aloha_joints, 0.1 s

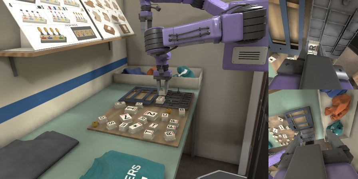R joints 126 28 59 66 -19 -114 67, 596 -215 399, 0 0 -100, 0 -100 0, 94. L joints 83 11 74 91 -72 -87 19, 434 -35 76, 0 0 -100, -100 -4 0, 33. Torso joints 794. Base. Camera 118 952 452, 43 -84 -33, -90 -44 -5
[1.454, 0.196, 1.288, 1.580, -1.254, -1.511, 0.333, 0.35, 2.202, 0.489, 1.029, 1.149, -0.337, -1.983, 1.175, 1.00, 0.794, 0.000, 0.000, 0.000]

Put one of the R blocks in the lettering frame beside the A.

[1.412, 0.185, 1.273, 1.549, -1.300, -1.479, 0.324, 0.25, 2.202, 0.489, 1.029, 1.149, -0.336, -1.983, 1.175, 1.00, 0.794, 0.000, 0.000, 0.000]
